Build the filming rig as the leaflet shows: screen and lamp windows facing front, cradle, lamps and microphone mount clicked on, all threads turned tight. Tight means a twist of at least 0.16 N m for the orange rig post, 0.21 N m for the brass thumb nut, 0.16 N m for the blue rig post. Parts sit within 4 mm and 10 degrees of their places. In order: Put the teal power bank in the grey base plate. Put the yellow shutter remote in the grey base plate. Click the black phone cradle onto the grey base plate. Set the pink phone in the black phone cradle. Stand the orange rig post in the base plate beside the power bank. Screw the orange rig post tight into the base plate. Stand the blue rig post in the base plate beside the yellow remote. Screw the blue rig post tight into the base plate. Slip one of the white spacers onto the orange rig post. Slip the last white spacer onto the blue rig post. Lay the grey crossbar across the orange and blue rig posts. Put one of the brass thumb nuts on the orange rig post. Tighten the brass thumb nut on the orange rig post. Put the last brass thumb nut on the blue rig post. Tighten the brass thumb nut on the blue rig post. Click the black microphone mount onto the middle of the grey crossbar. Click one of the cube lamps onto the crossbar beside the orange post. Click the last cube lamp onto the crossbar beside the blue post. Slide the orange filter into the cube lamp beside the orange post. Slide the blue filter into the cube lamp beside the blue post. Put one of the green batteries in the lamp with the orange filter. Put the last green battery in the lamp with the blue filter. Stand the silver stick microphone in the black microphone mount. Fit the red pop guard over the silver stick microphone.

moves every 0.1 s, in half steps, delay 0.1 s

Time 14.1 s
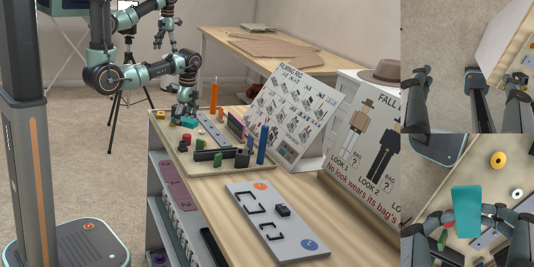C524 R499642590500600500546500589036t500474630i512527630m488527630e439590536 L467605709500600500562500421126t500575645i512426647m488426647e407573665

R552488388501524502500
R553494384501526502500
R553498386500524500500
R553498386500524500500
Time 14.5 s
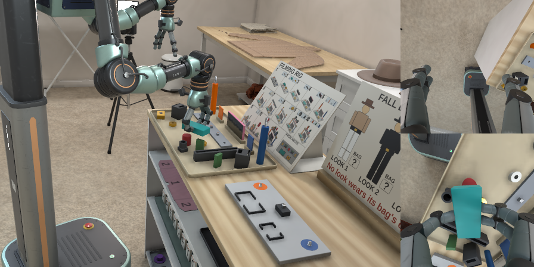C524 R510640567500600500561500579036t500474630i512527630m488527630e456576507 L468605709500600500562500421126t500575645i512426647m488426647e407573665

R552496388500524500500
R553496386498524501500
R553498386499524498500
R552498388499524498500
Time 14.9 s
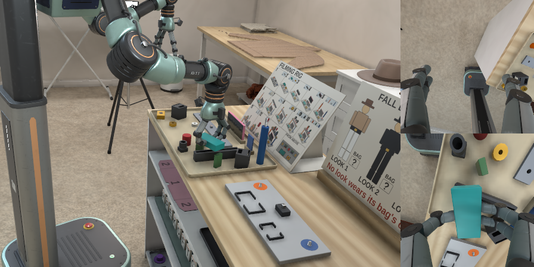C524 R522640542499600500574501567036t500474630i512527630m488527630e468553490 L468605709500600500562500421126t500575645i512426647m488426647e407573665

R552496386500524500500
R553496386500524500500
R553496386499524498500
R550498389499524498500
